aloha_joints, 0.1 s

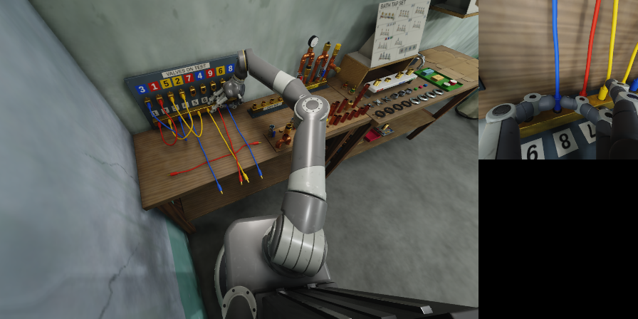R joints 27 76 80 58 -83 89 -102, 797 129 60, 8 36 -93, -25 91 33, 6, tips 0 -17 157, 30 95 176, 0 13 161, -30 95 177. Torso joints 634. Base. Camera 10 148 692, 56 -6 -83, -11 -99 0
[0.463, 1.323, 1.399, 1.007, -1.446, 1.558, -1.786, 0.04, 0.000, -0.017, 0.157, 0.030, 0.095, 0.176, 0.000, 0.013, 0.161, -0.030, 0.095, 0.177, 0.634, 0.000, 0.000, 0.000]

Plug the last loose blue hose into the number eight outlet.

[0.462, 1.322, 1.402, 1.012, -1.452, 1.536, -1.766, 0.00, 0.000, -0.005, 0.150, 0.030, 0.094, 0.177, 0.000, -0.007, 0.148, -0.030, 0.095, 0.176, 0.634, 0.000, 0.000, 0.000]
